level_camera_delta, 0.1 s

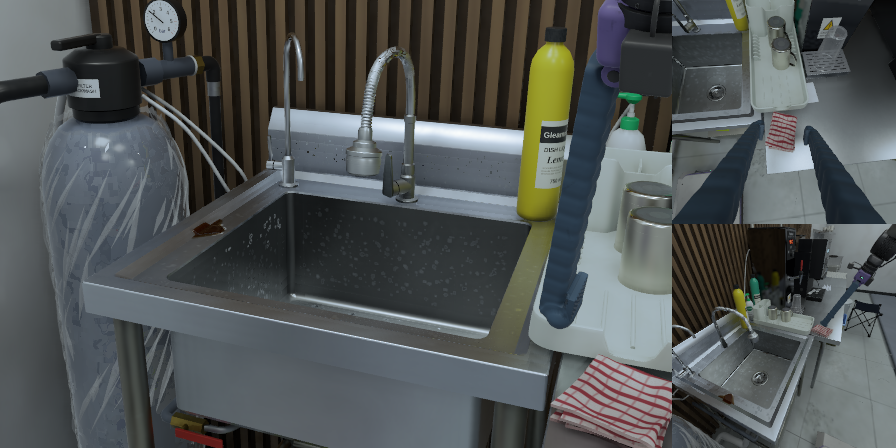R 269 320 586, 19 93 32, 83 2 -56, 105. Camera 658, 0 36 93, 100 0 0

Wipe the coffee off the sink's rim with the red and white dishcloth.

R501504499497502500500
